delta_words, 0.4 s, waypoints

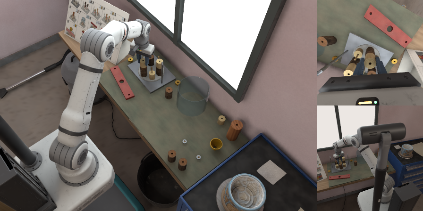R -73 1147 1014, 0 100 0, -91 0 41, 32. Base. Camera 1285, 0 84 55, 100 0 0

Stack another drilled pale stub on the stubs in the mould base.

R down 12 close 5
